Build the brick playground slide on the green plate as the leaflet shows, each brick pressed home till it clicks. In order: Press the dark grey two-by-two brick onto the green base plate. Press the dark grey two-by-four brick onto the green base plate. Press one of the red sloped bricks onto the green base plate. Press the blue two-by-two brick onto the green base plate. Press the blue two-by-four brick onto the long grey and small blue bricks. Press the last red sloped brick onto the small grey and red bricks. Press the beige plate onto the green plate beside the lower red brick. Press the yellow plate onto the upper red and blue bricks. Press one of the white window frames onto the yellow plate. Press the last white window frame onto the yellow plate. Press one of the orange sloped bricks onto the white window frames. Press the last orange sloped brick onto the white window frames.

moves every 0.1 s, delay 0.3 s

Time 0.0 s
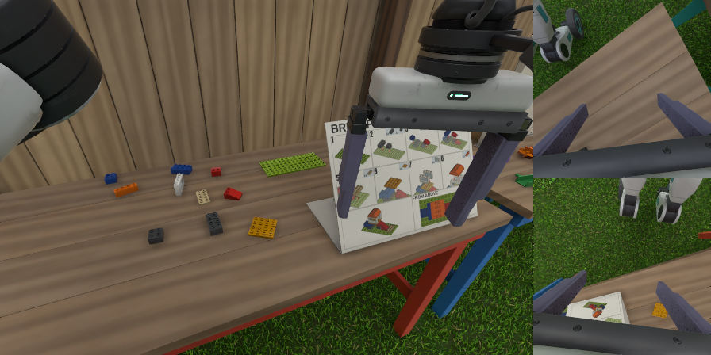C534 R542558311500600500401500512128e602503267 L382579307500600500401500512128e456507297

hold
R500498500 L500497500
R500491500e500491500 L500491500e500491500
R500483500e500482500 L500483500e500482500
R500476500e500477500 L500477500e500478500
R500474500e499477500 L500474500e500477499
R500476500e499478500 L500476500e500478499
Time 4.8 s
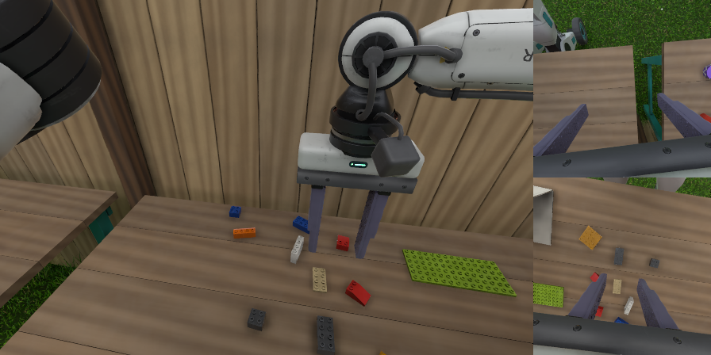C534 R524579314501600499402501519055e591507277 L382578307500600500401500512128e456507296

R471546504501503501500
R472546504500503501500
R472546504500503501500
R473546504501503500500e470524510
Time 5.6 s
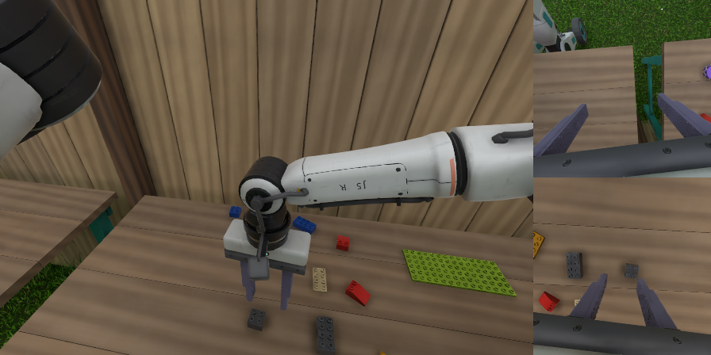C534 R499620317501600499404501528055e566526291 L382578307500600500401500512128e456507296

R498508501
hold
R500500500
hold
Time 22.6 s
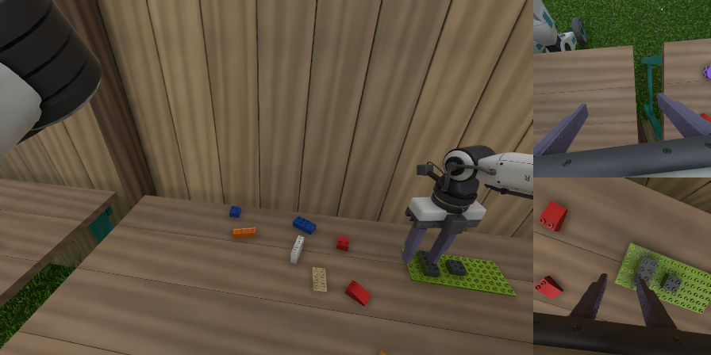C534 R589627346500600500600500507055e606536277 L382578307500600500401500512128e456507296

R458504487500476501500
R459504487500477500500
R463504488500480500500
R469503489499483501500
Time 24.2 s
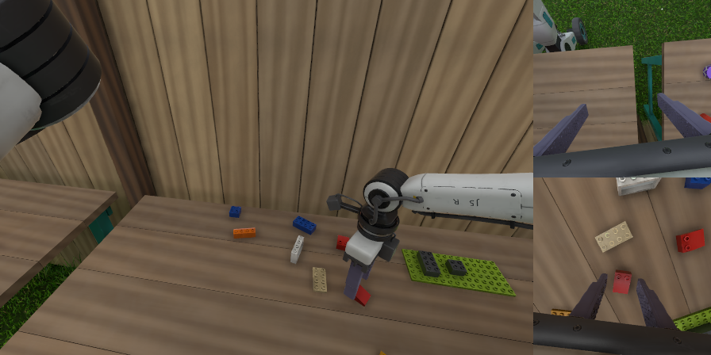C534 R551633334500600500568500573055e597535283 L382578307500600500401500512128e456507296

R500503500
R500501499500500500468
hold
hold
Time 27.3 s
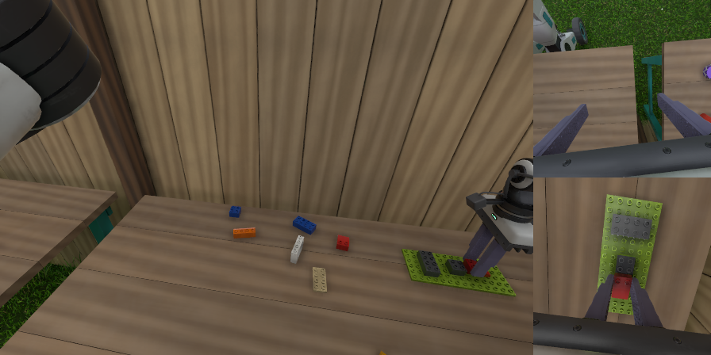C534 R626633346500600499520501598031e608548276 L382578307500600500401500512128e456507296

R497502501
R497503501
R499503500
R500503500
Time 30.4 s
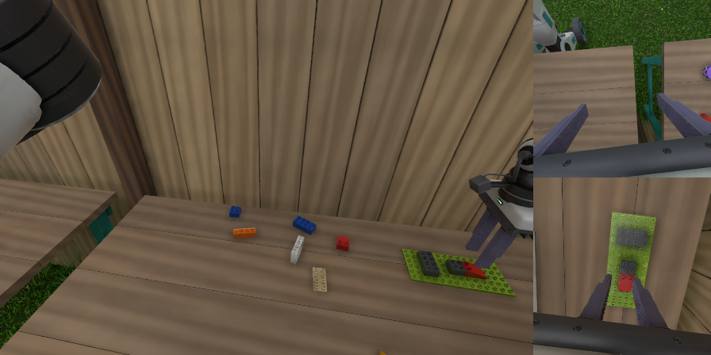C534 R620619343501600500524500597039e613539271 L382578307500600500401500512128e456507296

R475454484499506500500
R475454483499507501500e503478486
R474454483499507501500e500477489
R473455482499506500500
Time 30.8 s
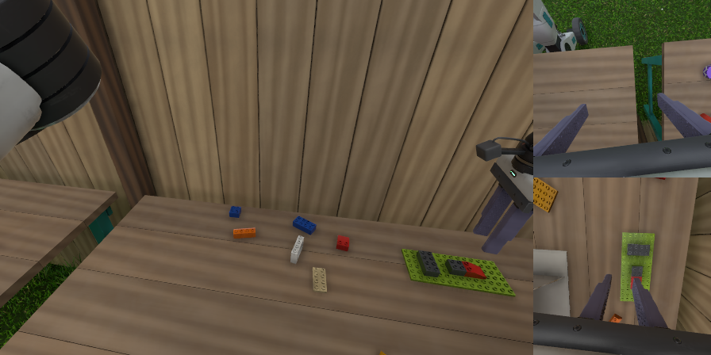C534 R610598336501600500532499595039e618527263 L382578307500600500401500512128e456507296

R473455482499506500500
R473457482500507501500
R475462484500506501500
R478469486499505500500
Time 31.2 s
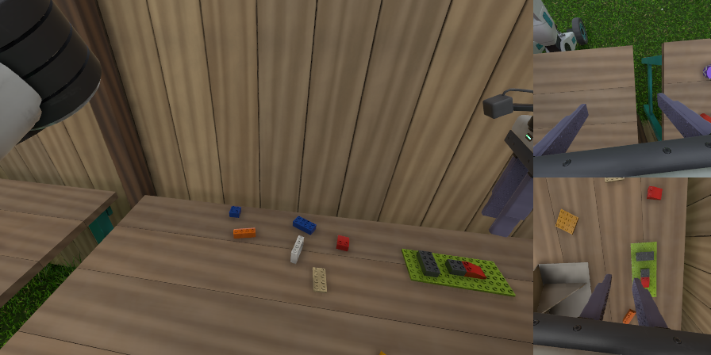C534 R599578329501600500541500591039e619518257 L382578307500600500401500512128e456507296

R483481489499504500500
R488492492499503501500
hold
R499500499
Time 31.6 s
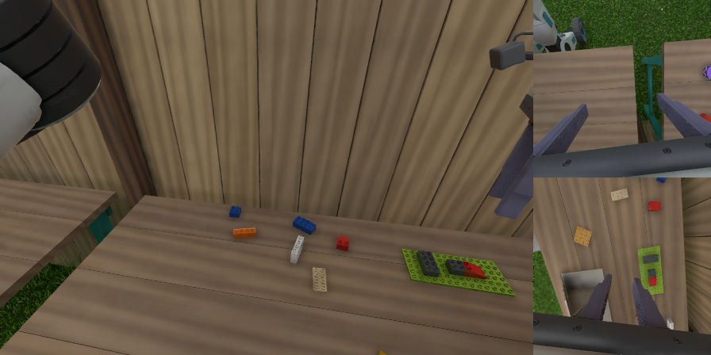C534 R588563322501600500549499587039e618511255 L382578307500600500401500512128e456507296

R500501500500500500500
hold
R500500500
hold
B499500497
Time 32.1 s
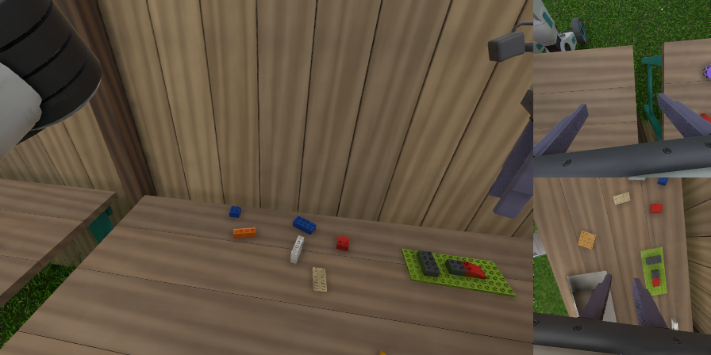C534 R586562321500600500551500586039e617510254 L382578307500600500401500512128e456507296

B498500491
B497500484
B497500478
L501500501 B496500472
B495500465
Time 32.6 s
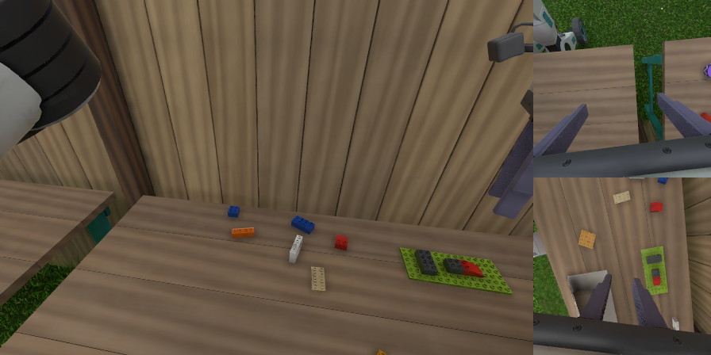C534 R586562321500600500551500586039e617510254 L382578307500600500401500512128e457507296

R501500499 B493500459
B492501454
B492501449
R500500500 L500500500 B491500444
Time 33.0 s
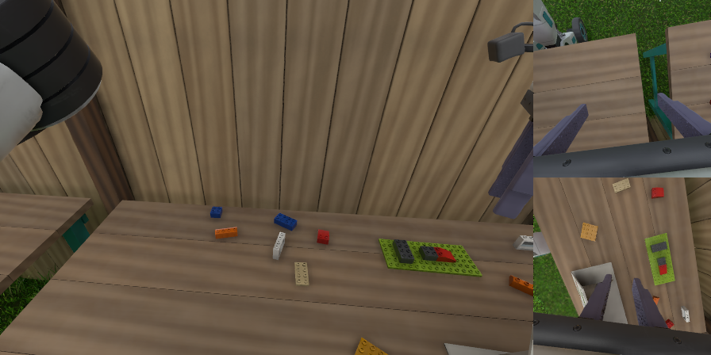C534 R586562321500600500551500586039e617510254 L382578307500600500401500512128e457507296

B490500439
B490501435
L500500500 B489501431
B489501427
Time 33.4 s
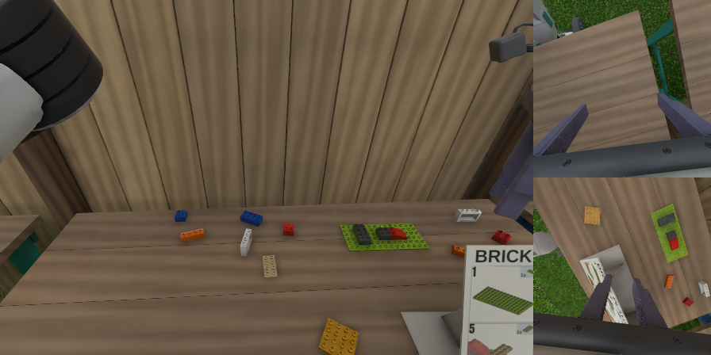C534 R587562321500600500551500586039e618510254 L382578307500600500401500512128e457507296

B488501424
R501500499 B488501421
L500500500 B487501419
B487501417
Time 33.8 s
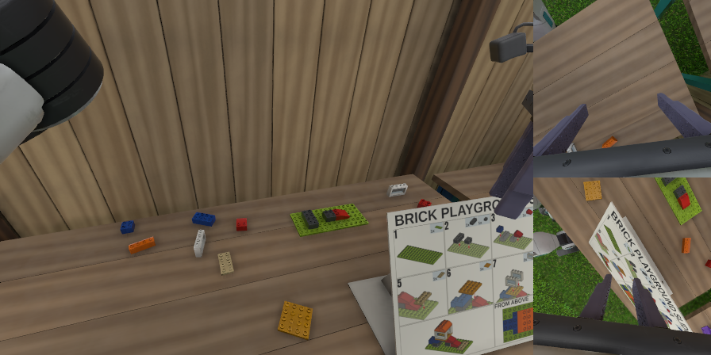C534 R587562321500600500551500586039e618510254 L382578307500600500401500512128e457507296

B487501416
B487501415
B487501415
B486501416
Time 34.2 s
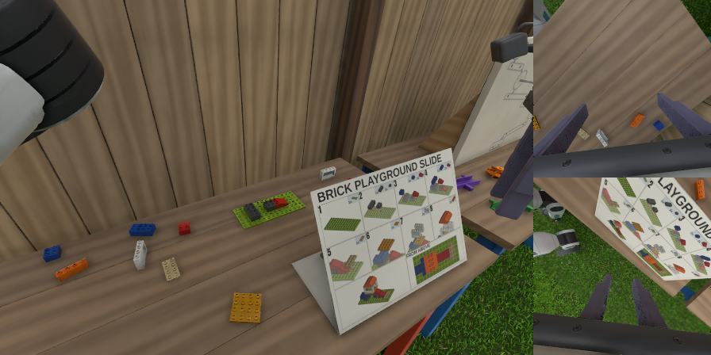C534 R587562320500600500551500586039e618510254 L382578307500600500401500512128e457507296

B486501417
B487501418
B488501419
B488501421
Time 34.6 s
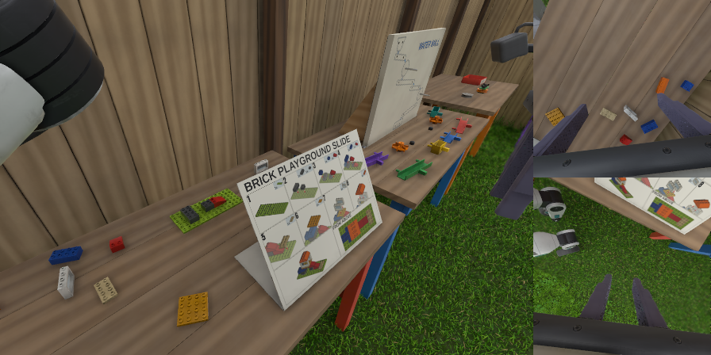C534 R587562320500600500551500586039e618510254 L382578307500600500401500512128e457507296

B488501424
B489501428
B489500431
B490500435
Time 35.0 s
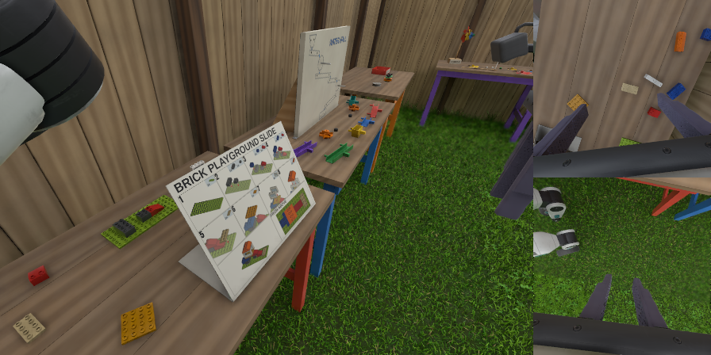C534 R587562320500600500551500586039e618510254 L382578307500600500401500512128e457507296

R500500500 B490500440
B491501445
L499500500 B492501449
R499500501 B493501454
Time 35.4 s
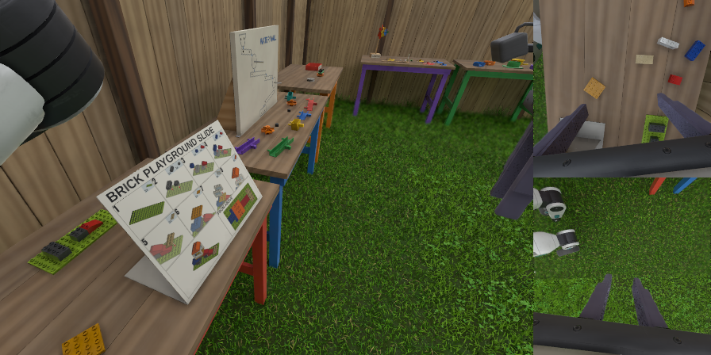C534 R587562320500600500551500586039e618510254 L382578307500600500401500512128e457507296

B494500460
L499500499 B495500467
B496500473
B497500479
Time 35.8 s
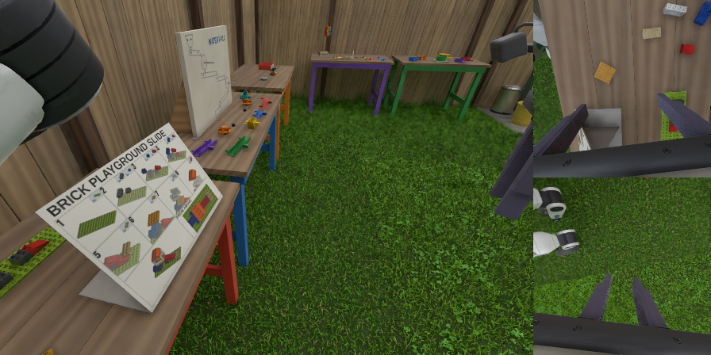C534 R587562321500600500551500586039e618510254 L382578307500600500401500512128e457507296

R499500500 B497500485
R499500501 B498500491
L499500499 B497500500
B488500513
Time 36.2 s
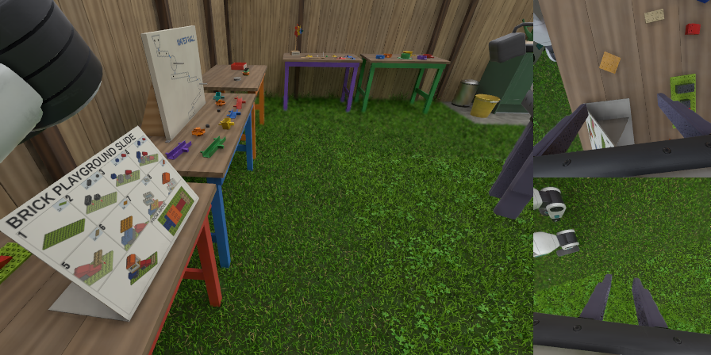C534 R587562321500600500551500586039e618510254 L382578307500600500401500512128e457507297

B473499529
L499500497 B458498544
R498498498 B448497555
B444497559
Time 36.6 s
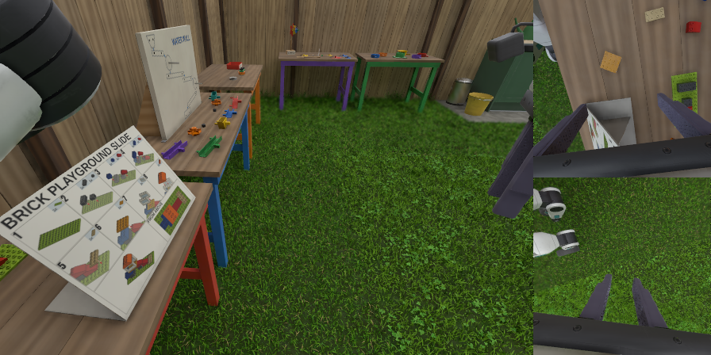C534 R586562321500600499551501586039e617510254 L382578306500600500401500512128e456507296

B447498556
L500499500 B455498547
B468499535
R502501501 L501500502 B483499519
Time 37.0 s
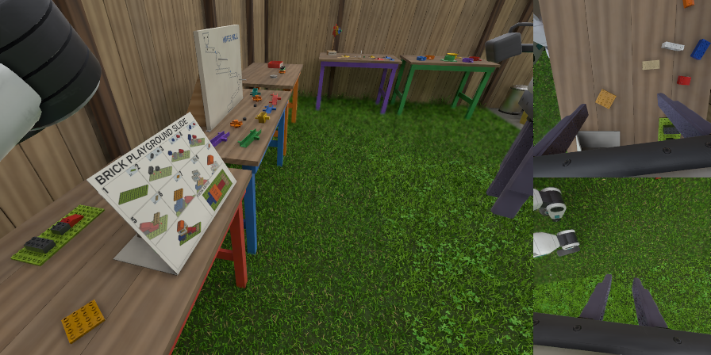C534 R586562321500600499551501586039e617510255 L382578306500600500401500512128e456507296

L502501503 B501500505
R502501501 B518500499
B533500498
B545500499
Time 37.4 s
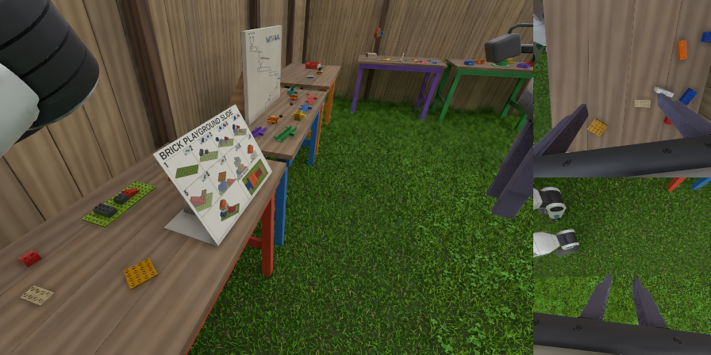C533 R586561321500600500551500586039e617510255 L382578307500600501401500512128e456507297

B553500500
B557500501
L500500501 B556500501
B550500500
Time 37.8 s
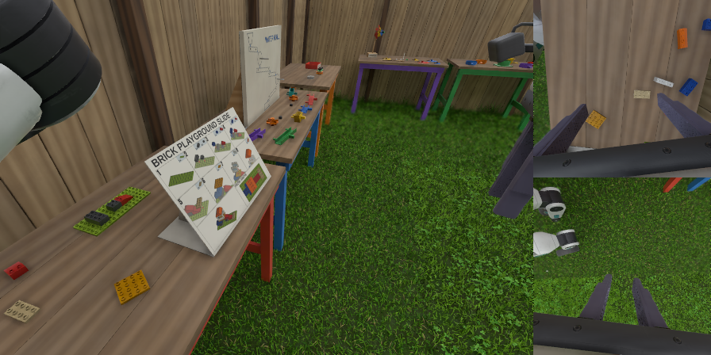C533 R586561321500600500551500586039e617510255 L382578307500600500401500512128e457507297

B540500500
B526500500
B511500500
hold
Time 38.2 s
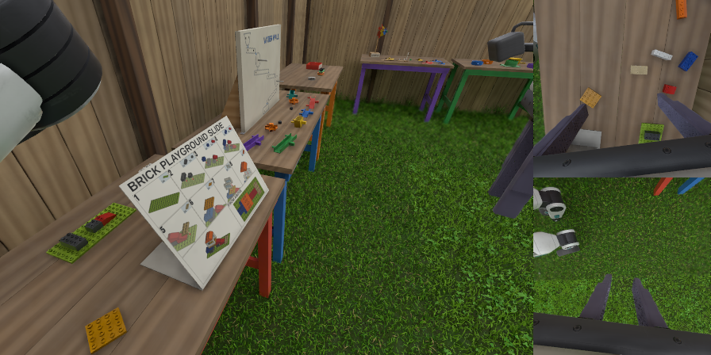C534 R586562321500600499551501586039e617510254 L382578307500600500401500512128e456507296

hold
hold
R500501501
hold
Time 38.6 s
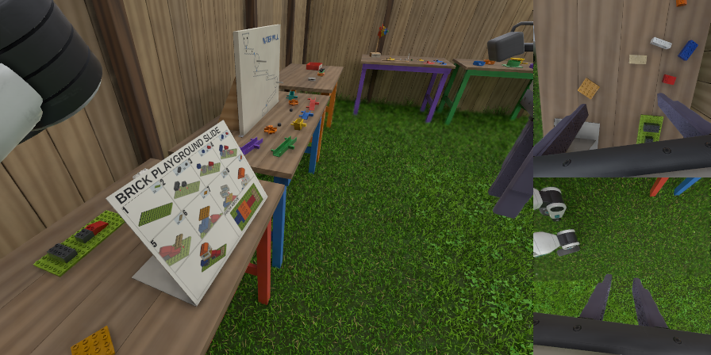C534 R586562321500600499551501586039e617510255 L382578307500600500401500512128e456507296

hold
L490501493500501500460
L479503486500501500460
L469508478500502500460
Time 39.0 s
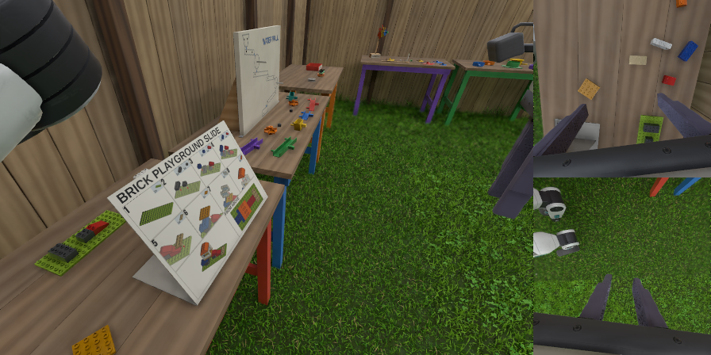C534 R586562321500600500551500586039e617510255 L382578307500600500401500512128e456507296

L463513474500503500500
L460518472500503500500
L461522472500502500460
L462525473500502501466e458504499
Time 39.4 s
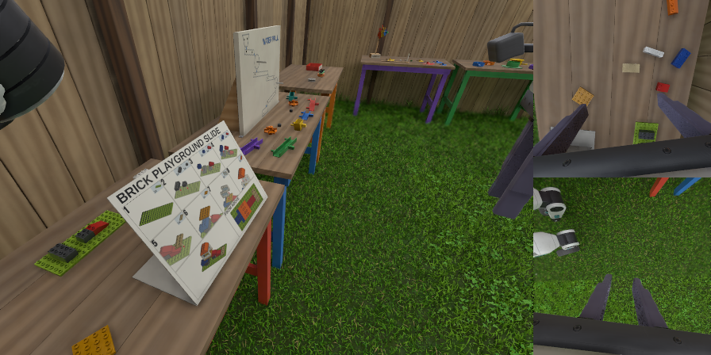C534 R586562321500600500551500586039e617510255 L372581300500600500401500514118e449506298

L462526474500502501500e458506497
L463527474500502501500e457509495
L463529474500503501500e457512493
L464529475500503501500e458514491
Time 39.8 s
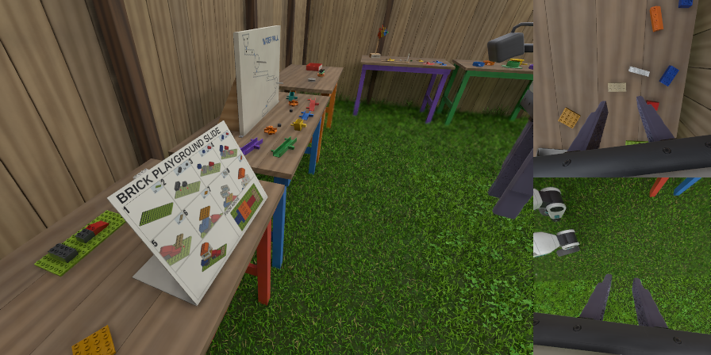C534 R586562321500600500551500586039e617510254 L355591288501600500402501518054e429507298

L464529475500502501500e458515488
L464530475500502501500
L464529474500502501500
L464528474500502501500
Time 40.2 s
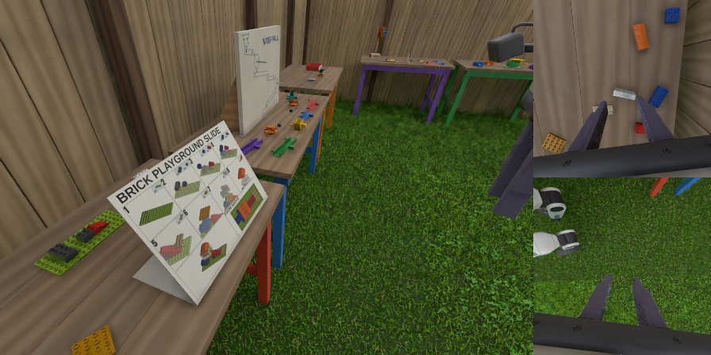C534 R586562321500600500551500586039e617510254 L339603277501600500402501522054e410512295

L463528474500502501500
L463527474500503501500
L462525473500503501500
L461522473500502501500
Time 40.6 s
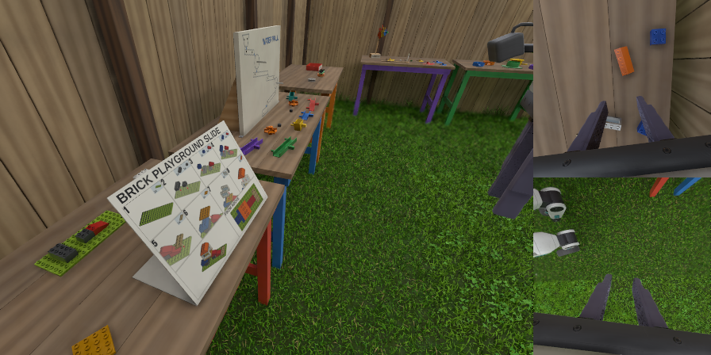C534 R586562321500600500551500586039e617510254 L323616266501600500403501525054e392521288

L461519473500502501500
L464514476500502501500
L469509479500502501500
L477504484
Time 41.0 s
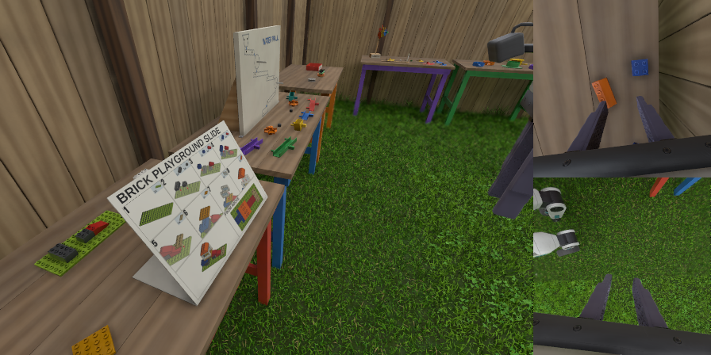C534 R586562321500600500551500586039e617510254 L306627254501600500404501529054e376532274

L485501490501501501500
L493500496
L498500499500500500500
hold
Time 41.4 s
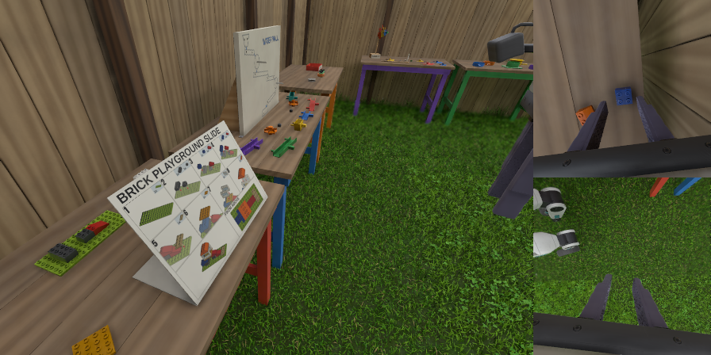C534 R586562321500600500551500586039e617510255 L294630246500600500405500531054e366541257

hold
L500506500
L501511499500501500500
L501515498
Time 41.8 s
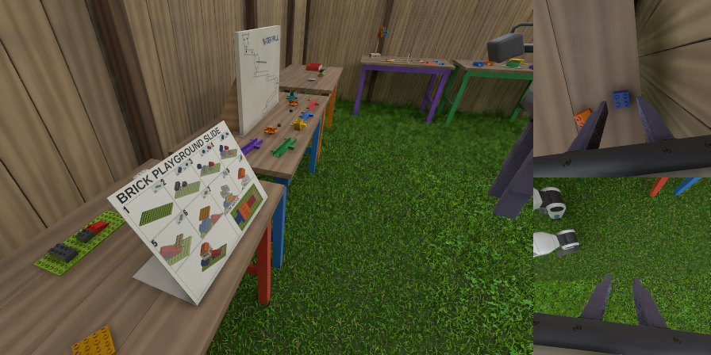C534 R586562321500600500551500586039e617510255 L293630245500600500405500531054e365542254

L500516500500500500460
L500512500500500500460
L499506500500500501460
L500502500
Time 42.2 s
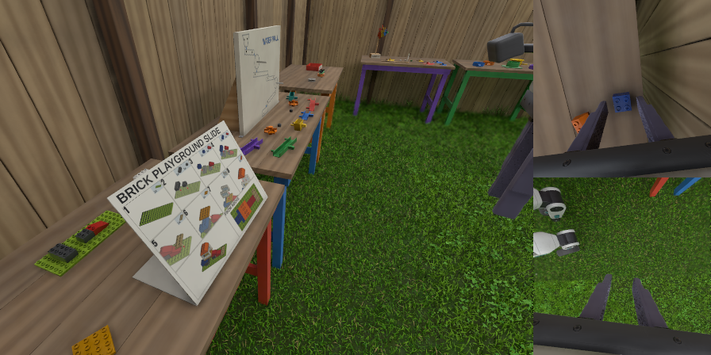C534 R586562321500600500551500586039e617510255 L293635245500600500405500532054e364543253

L500501500500500500460
L500500500500500500469
hold
hold
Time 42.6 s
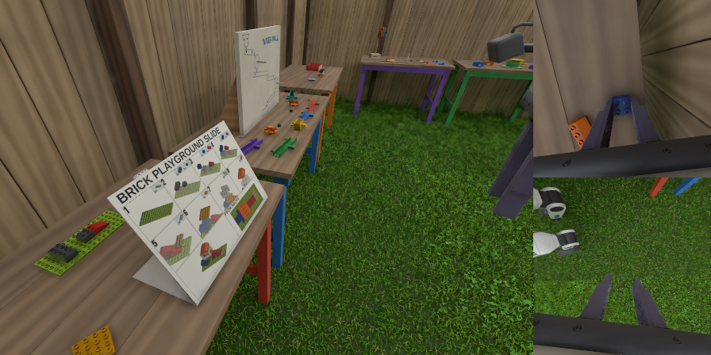C534 R586562321500600500551500586039e617510255 L293638245500600500405500532031e364545251

hold
L504491506
L508481513
L516477526
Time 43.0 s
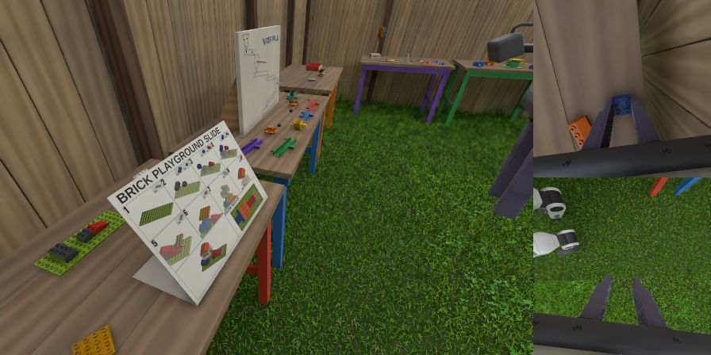C534 R586562321500600500551500586039e617510255 L293638245500600500405500532030e364544251

L523479537499501499500
L527483544
L529487545
L529489546
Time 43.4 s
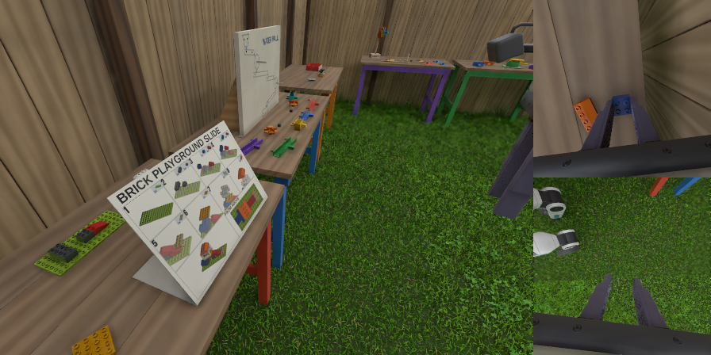C534 R586562321500600500551500586039e617510255 L298630253499600500405499532030e368539261

L529491546
L529493546500501499500
L529494546
L529495547
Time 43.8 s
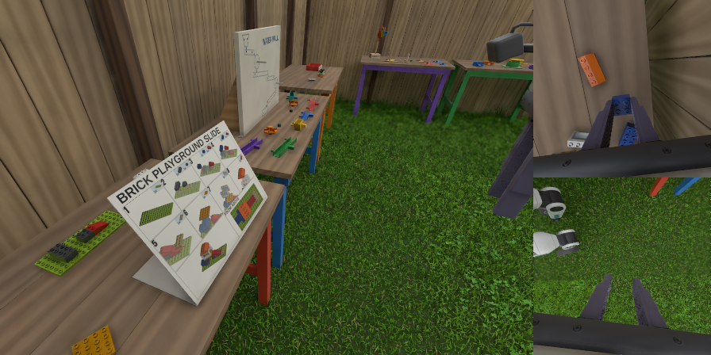C534 R586562321500600500551500586039e617510255 L311624273500600500405500533030e379531279

L529496547
L529497547501501500500
L530497546
L529498546e526497513
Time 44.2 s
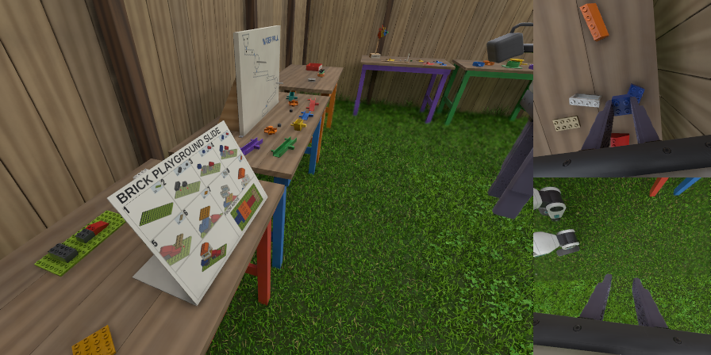C534 R586562321500600500551500586039e617510255 L324622293500600499406500533030e392528291

L529499547
L529500548
L529501547500501499500
L529502547
